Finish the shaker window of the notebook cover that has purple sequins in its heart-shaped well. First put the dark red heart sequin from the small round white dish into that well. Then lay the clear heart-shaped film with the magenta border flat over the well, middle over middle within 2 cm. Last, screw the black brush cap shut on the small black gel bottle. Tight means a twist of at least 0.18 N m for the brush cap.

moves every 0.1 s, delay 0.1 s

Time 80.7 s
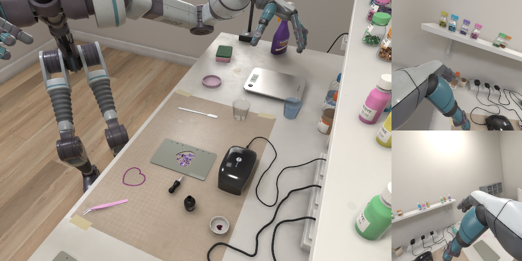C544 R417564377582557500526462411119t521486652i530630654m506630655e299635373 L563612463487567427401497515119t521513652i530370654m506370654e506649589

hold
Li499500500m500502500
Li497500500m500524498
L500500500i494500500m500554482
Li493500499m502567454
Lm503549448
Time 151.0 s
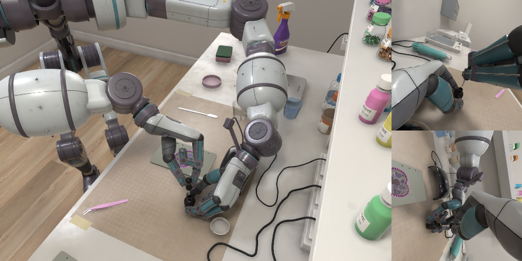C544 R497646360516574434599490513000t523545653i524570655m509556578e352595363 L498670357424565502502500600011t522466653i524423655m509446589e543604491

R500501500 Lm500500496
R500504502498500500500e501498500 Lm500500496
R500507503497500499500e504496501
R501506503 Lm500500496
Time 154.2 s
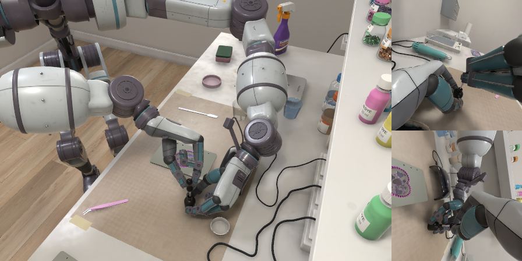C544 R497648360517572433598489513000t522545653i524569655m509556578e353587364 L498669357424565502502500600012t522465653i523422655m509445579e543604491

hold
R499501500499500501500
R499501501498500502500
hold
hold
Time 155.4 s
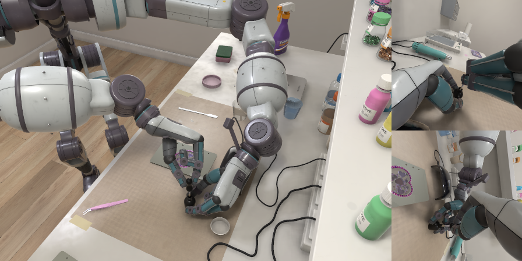C544 R497648361516572432599490513000t522545653i524569655m509556578e354587364 L498669357424565502502500600012t522465653i523422655m509445579e543604491

R500504500
R500504501
R500506500
R500507500
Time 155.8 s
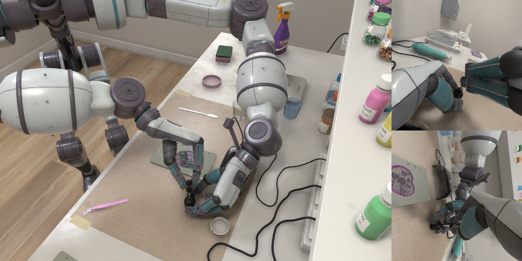C544 R497650361516572432599490513000t522545653i524569655m509556578e354588364 L498669357424565502502500600012t522465653i523422655m509445579e543604491

R500507500
R500506500
R500506500 Lt504473492m500499500
R500506500
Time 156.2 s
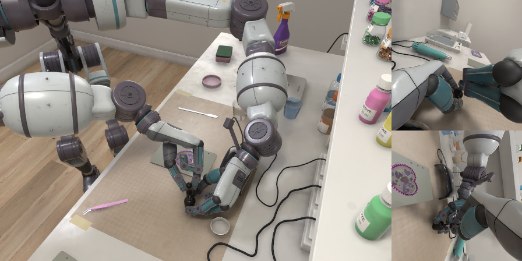C544 R497653361516572432599491513000t522545653i524569655m509556578e354590364 L498669357424565502502500600012t522465653i523422655m509445579e543604491

R500506500
R500505500 Lt502472491i505528489
R500505500
R500504500
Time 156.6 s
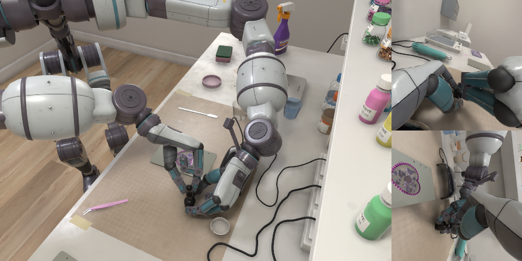C544 R497655361516572432599490513000t522545653i524569655m509556578e354591364 L498669357424565502502500600012t522465653i523422655m509444579e543604491

R500504500
R500503500
R500503500
R500503500
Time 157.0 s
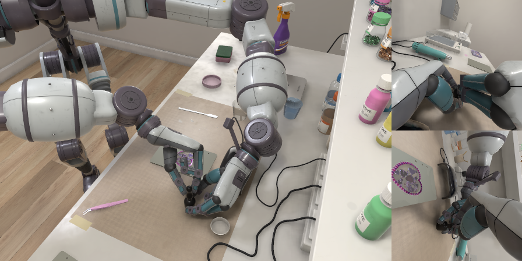C544 R497656361516571432599490513000t522545653i524569655m509556578e355592364 L498669357424565502502500600012t521465653i523422655m509444579e543604491

R500504500t503511497i502490497
R500500500t503514495i502487495
hold
Ri502486495
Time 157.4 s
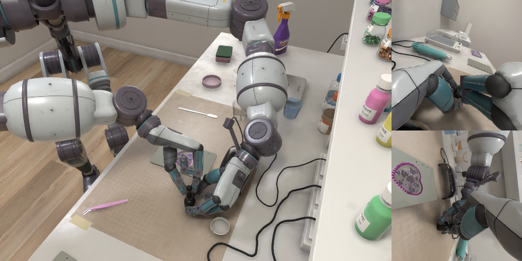C544 R497656361516571432599490513000t522545653i525569654m509556578e355593364 L498669357424565502502500600012t521465653i523422655m509444579e543604491

Rt503514496
hold
hold
Rt503509497i501491497
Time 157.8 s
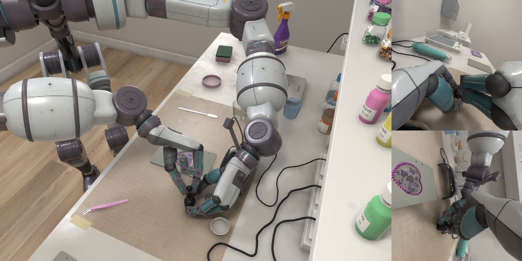C544 R497656361516572432599490513000t522545653i525569655m509556578e355593364 L498669357424565502502500600012t521465653i523422655m509444579e543603491

hold
R500500499
R501500498
R501500499
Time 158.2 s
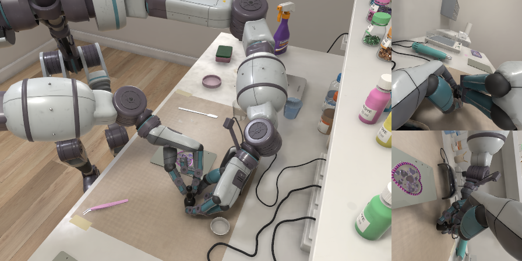C544 R497656361516572432599490513000t523545653i524569655m509556578e355592364 L498669357424565502502500600012t521465653i523422655m509444579e543603491

hold
R501500502
hold
R499500502
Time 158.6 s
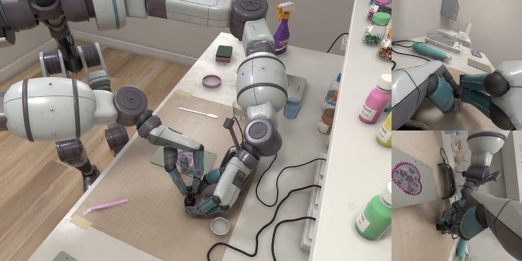C544 R497656361516572432599491513000t523545653i524569655m509556578e355592364 L498669357424565502502500600012t521465653i523422655m509444579e543603491

R498500501
R498500499
R499500498t498506498i501494498
R500500498t498506498i501494498m500500501
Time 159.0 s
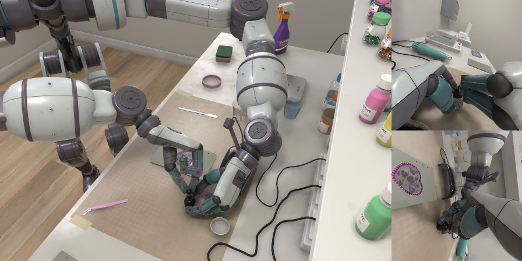C544 R496656361516572432599490513000t524549652i525565653m509556578e354592364 L498669357424565502502500600012t521465653i523422655m509444579e543604491

R500500500t497496502i499503502m500498515
Rt498499502i500500502
Rt498501501
Rt499504500
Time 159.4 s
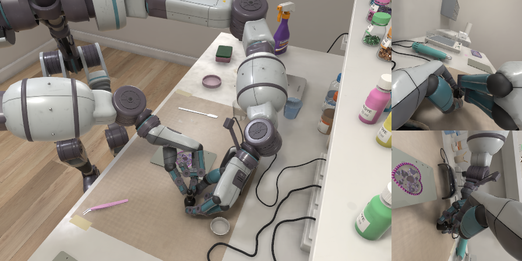C544 R496656361516572432599490513000t522547653i525566655m509554592e354592364 L498669357424565502502500600012t521465653i523422655m509444579e543603491

Rt500503499i500496499
Rt501507498i501492498m500500498
Rt501502499i501497499
Rt500492500i498512502m500500499
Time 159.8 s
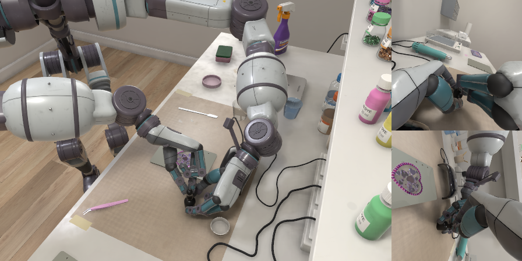C544 R496656361516572432599490513000t521548653i525564655m509554592e354592364 L498669357424565502502500600012t521465653i523422655m509444579e543603491

Rt500484500i498518500m500500501
Rt500483500i497519500
Ri498513498
Rt500495500i499506499
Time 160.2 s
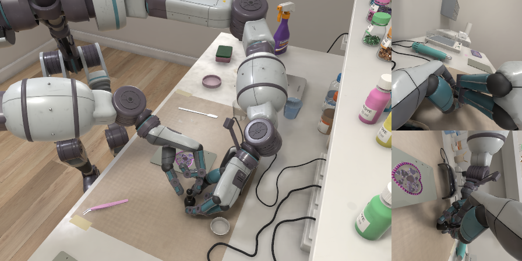C544 R496656361516572432599490513014t521534653i523582655m509554592e354592364 L498669357424565502502500600012t521465653i523422655m509444579e543603491

hold
hold
hold
hold
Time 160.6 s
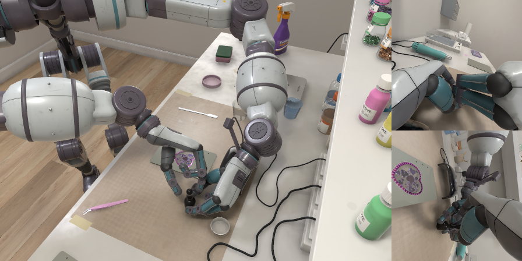C544 R496656361516572432599490513019t521531653i522585655m509554593e354592364 L498669357424565502502500600012t521465653i523422655m509444579e543603491

hold
hold
R500495500502501500500
R500489500504502500500
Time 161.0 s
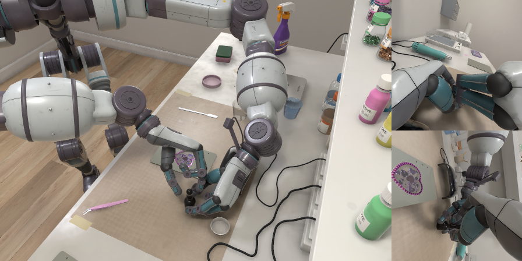C544 R496656361516572432599491513019t521530653i522585655m509554593e354592364 L498669357424565502502500600012t521465653i523422655m509444579e543603491

R500487498508503501500
R500490497512505501500
R501493495515506501500
R501495494517507501500
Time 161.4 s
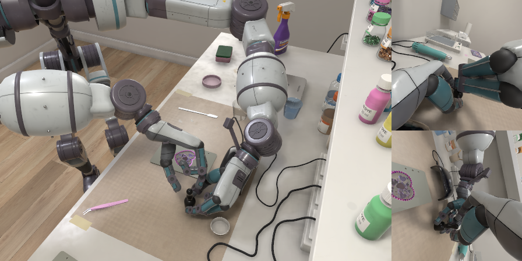C544 R496652361512580441599490506019t521531653i522585655m509554593e354589364 L498669357424565502502500600012t521465653i523422655m509444579e543603491

R501495494517507501500
R500494494517507501500
R500495494517507501500
R500494493517507501500
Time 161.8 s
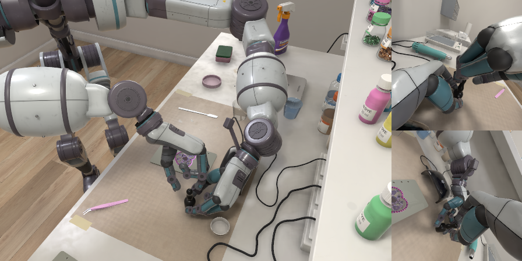C544 R496650359506592461599491495019t521531653i522585655m509554593e354587364 L498669357424565502502500600012t521465653i523422655m509444579e543603491

R500495494517507501500
R500495494517507501500
R500496494517507501500
R500497494515506501500
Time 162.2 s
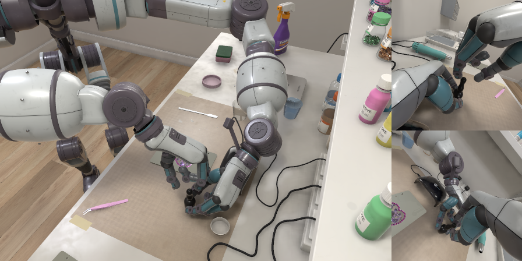C544 R496649358502598481599495484019t521531653i522585655m509554593e355588364 L498669357424565502502500600012t521465653i523422655m509444579e543603491

R500497495512505501500
R500498497509504501500
hold
hold
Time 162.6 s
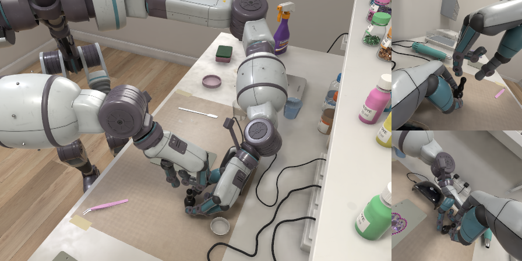C544 R496648357500600500597500476019t521531653i522585655m509554593e355591364 L498669357424565502502500600012t521465653i523422655m509444579e543603491

R500500500500500500500
hold
R500500499t500501500
R501501498502500500500t500504500i500497500
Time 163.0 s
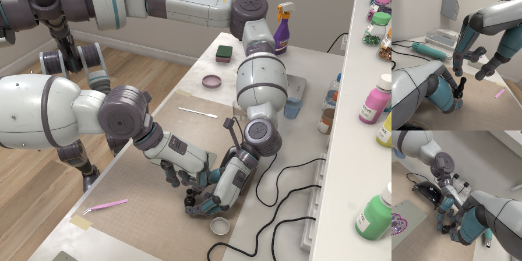C544 R496648357500600500597500476019t521531653i522585655m509554593e356591364 L498669357424565502502500600012t521465653i523422655m509444579e543603491

R502503497505500500500t500505499i500496499
R503505495508501501500t500501500i500501500
R504505494510501501500t500501500i500499500
R504506495508500501500t501505499i501495499m500500499
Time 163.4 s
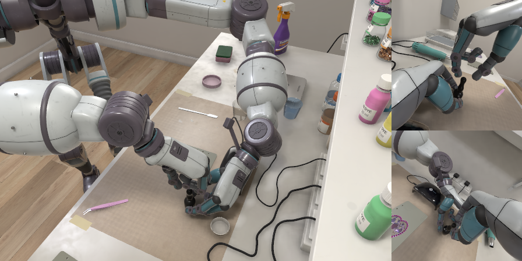C544 R496649356499600508597503476014t521534653i523584654m509554593e357593364 L498669357424565502502500600012t521465653i523422655m509444579e543603491

R502508497506500500500t501513497i502486497m500500496
R501509500503500500500t500499500i500500501m500500501
R500509500t500499501i500501501m500500501
R500507502t499492502i499507502m500500503
